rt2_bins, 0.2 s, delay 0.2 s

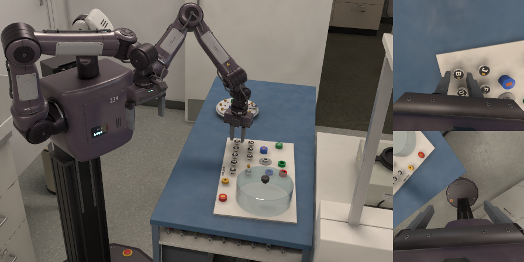R 305 37 1217, 0 0 -100, 0 -100 0, 110. L 273 535 919, 0 0 -100, 93 37 0, 34. Base. Camera 1333 -785 1952, -60 61 -51, 71 71 1

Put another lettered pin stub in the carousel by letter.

0 128 128 128 128 128 128 0 128 128 126 128 128 128 175 128 128 128
